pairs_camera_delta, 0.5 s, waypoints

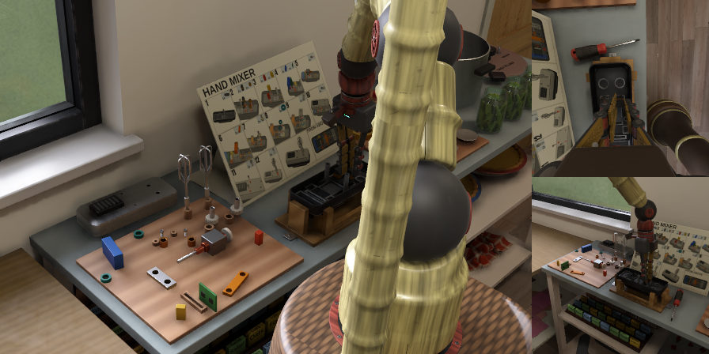R 197 -25 1714, 2 80 61, 70 42 -58, 15. Base. Camera 1038, 5 -84 -55

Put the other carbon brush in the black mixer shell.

position x=-2 y=+12 z=+9 rotation rx=-0.1 ry=-0.4 rz=-0.3 grip=-6 | base forward=+0 left=+0 turn_left=+0.0
